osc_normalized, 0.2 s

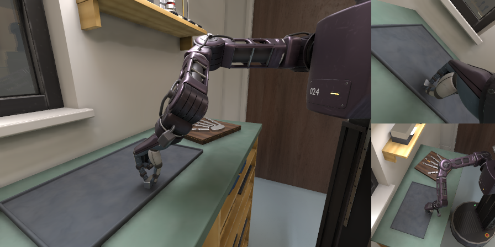R 541 48 31, 0 0 -100, 91 -41 0, 3, tips 12 27 105, 13 50 106, 5 37 62, -8 33 55, -18 33 50. Base. Camera 456 416 260, -1 -97 -26, -100 1 -2

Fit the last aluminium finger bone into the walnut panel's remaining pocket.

[0.025, -0.065, 0.099, 0.003, 0.002, 0.042, 1.00, 0.002, 0.013, 0.000, 0.006, -0.007, 0.001, 0.000, 0.000, -0.006, 0.000, 0.000, -0.006, 0.004, 0.000, -0.009, 0.000, 0.000, 0.000]
